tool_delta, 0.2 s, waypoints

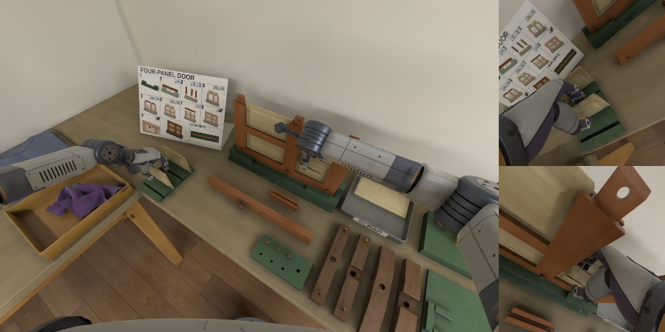R 203 549 479, 0 100 1, 56 0 83, 38, tips 15 20 124, 24 73 125, 6 74 125, -10 41 66, -21 39 60. L -334 614 478, 0 100 -1, -56 -1 -83, 31, tips 15 -24 124, 24 -70 126, 6 -70 125, -10 -40 66, -22 -39 59. Base. Head 4 50. Camera 696, 0 77 64, 100 0 0

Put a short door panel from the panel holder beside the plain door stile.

R500500500500500500501t500500500i500501500l500500500 L500500500500500500496t500493500i499504500m499504500r500500499l500500500 B500500500
